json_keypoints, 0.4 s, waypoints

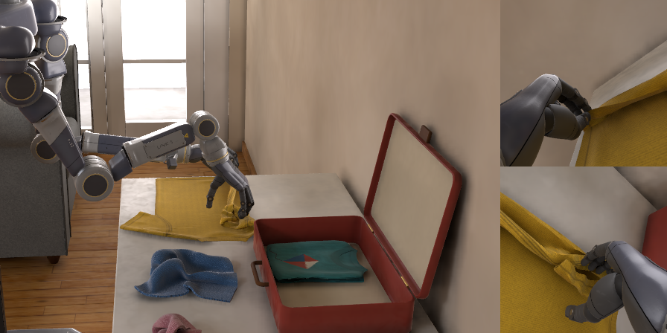R 561 -92 38, -26 2 -97, 96 -6 -26, 69, tips 15 5 125, 21 89 125, 4 89 125, -13 90 122, -28 91 108. L 600 190 31, 70 2 -71, -71 -2 -70, 0, tips 15 -47 121, 20 -59 126, 4 -55 124, -13 -50 121, -27 -52 109. Base. Camera 420 -1970 858, 10 93 -35, 99 -10 2
{"right": {"points": [591.7, -93.7, 153.7, 517.9, -89.0, 49.3, 604.0, -94.1, 26.3], "thumb": [15.0, 4.8, 124.5], "index": [21.3, 89.0, 125.3], "middle": [3.7, 89.1, 125.2], "ring": [-12.6, 89.7, 121.9], "little": [-27.6, 91.2, 108.4]}, "left": {"points": [515.6, 187.2, 116.6, 592.7, 190.1, 24.2, 607.0, 190.4, 38.2], "thumb": [15.3, -47.5, 120.8], "index": [20.5, -58.7, 126.1], "middle": [3.7, -54.7, 124.3], "ring": [-12.6, -50.0, 121.4], "little": [-27.2, -51.8, 109.4]}, "base": [0.0, 0.0, 0.000]}

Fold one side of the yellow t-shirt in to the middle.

{"right": {"points": [564.0, -91.8, 152.5, 490.0, -87.2, 48.0, 576.4, -92.3, 25.0], "thumb": [15.1, 4.9, 124.5], "index": [21.3, 89.2, 125.3], "middle": [3.7, 88.8, 125.2], "ring": [-12.6, 89.9, 121.9], "little": [-27.5, 91.3, 108.3]}, "left": {"points": [515.6, 187.1, 116.6, 592.7, 189.9, 24.1, 606.9, 190.3, 38.2], "thumb": [19.4, -73.3, 105.8], "index": [19.7, -35.4, 115.6], "middle": [5.0, -46.8, 119.9], "ring": [-12.6, -49.9, 121.4], "little": [-27.1, -51.8, 109.4]}, "base": [0.0, 0.2, 0.000]}
